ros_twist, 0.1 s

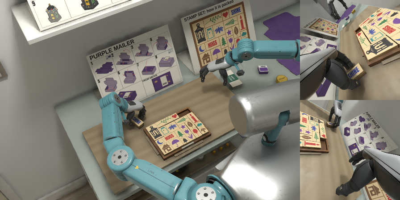R 534 -240 136, 0 0 -100, 82 57 0, 84, tips 15 -3 124, 21 96 125, 4 96 125. L 631 128 53, 0 0 -100, -15 99 0, 45, tips 15 -16 124, 21 -75 125, 4 -76 125. Base. Camera -128 547 1182, 55 -36 -76, -60 -80 -5

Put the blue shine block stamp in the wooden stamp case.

right_twist: {linear: {x: 0.000, y: 0.000, z: 0.000}, angular: {x: 0.00, y: 0.00, z: 0.00}}
right_gripper: {position: 0.084}
right_thumb: {thumb_x: 0.000, thumb_y: 0.000, thumb_z: 0.000}
right_index: {index_x: 0.000, index_y: 0.000, index_z: 0.000}
right_middle: {middle_x: 0.000, middle_y: 0.000, middle_z: 0.000}
left_twist: {linear: {x: 0.000, y: 0.001, z: -0.005}, angular: {x: 0.00, y: 0.00, z: 0.00}}
left_gripper: {position: 0.040}
left_thumb: {thumb_x: 0.000, thumb_y: 0.000, thumb_z: 0.000}
left_index: {index_x: 0.000, index_y: 0.000, index_z: 0.000}
left_middle: {middle_x: 0.000, middle_y: 0.000, middle_z: 0.000}
cmd_vel: {linear: {x: 0.000, y: 0.000}, angular: {z: 0.00}}
